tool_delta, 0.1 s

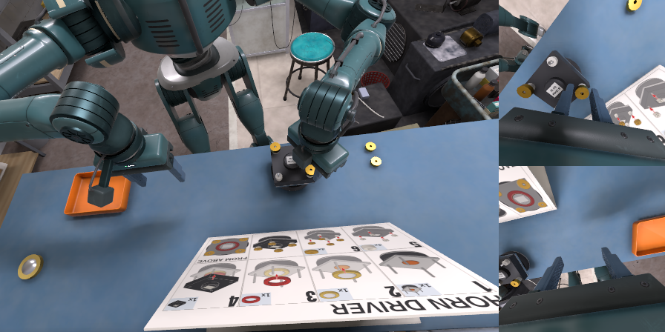R -236 423 197, -1 100 1, -100 -1 -8, 72. L 74 495 233, 1 100 0, 59 -1 -81, 31. Base. Camera 587, -12 89 45, 99 13 0

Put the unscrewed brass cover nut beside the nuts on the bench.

R500500500 L500500500500500543500 B500500500
